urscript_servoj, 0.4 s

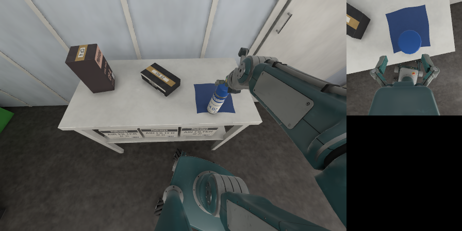R joints -13 -15 129 -1 32 1, 408 89 255, 55 12 -82, 21 -98 0, 70. Base. Camera 2 178 625, 45 17 -88, 35 -94 0
servoj([-0.2259, -0.2696, 2.2498, -0.0099, 0.5584, 0.0256])
rq_move(1)
set_base([0.000, 0.000, 0.0000])

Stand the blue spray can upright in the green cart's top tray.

servoj([-0.2110, -0.2395, 2.2463, 0.0061, 0.5323, 0.0000])
